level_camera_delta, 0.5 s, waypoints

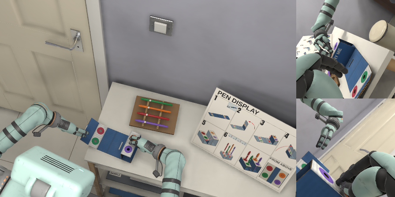R -10 1601 621, -55 75 37, -63 -66 41, 0, tips 11 44 100, 18 46 106, 3 51 109. L -243 1597 668, 27 94 21, -91 18 38, 67, tips 13 -1 104, 17 -79 105, 4 -82 105. Base. Camera 1678, 3 89 46, 100 -3 0

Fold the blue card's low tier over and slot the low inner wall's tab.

R499513500497500499500t502497502i499492497m501488495 L502510499487499463457t500478500i500523500m500523500 B500500500
